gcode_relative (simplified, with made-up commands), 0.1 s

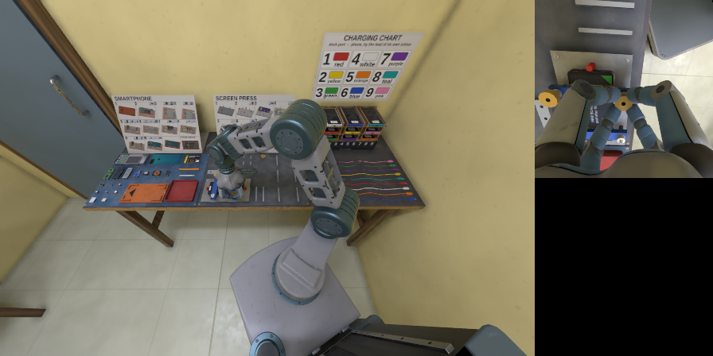R 453 69 66, 0 0 -100, -37 93 0, 19, tips 0 -19 157, 18 0 157, 0 19 157, -19 0 157. Base. Head -27 52. Camera 7 130 716, 55 -28 -79, -45 -89 0

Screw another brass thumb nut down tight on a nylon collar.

G91 G1 X0.0 Y0.0 Z0.0 A0.0 B0.1 C-11.7 S4.0
